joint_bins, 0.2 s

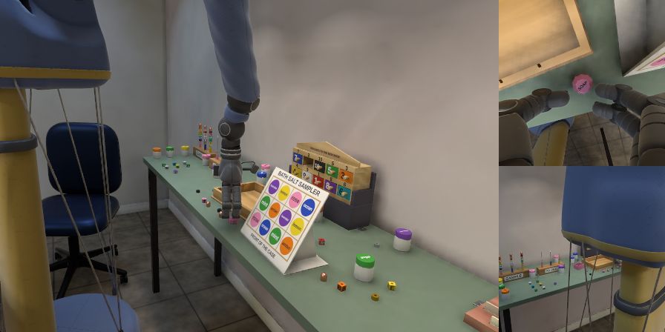R joints 62 92 -114 118 -41 -22 -128, 310 -614 30, 0 0 -100, -59 -81 0, 34, tips 0 -29 159, 15 27 160, -15 27 160. Torso joints 917. Base. Camera -338 -1343 442, 68 68 -26, 72 -70 4

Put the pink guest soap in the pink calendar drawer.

128 128 128 128 129 128 128 57 128 128 128 128 128 128 128 128 128 128 128 128 128
